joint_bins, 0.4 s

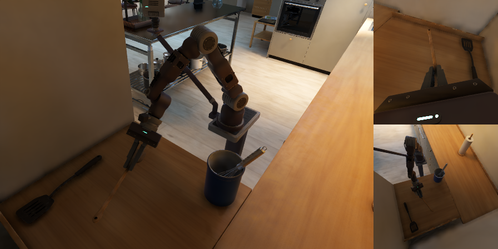R joints 21 30 -5 108 94 22 41, 602 -128 102, 72 4 -70, 35 -88 31, 10. Camera 931 341 730, -64 -46 -62, -61 79 5

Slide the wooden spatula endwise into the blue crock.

116 100 128 139 91 127 118 0
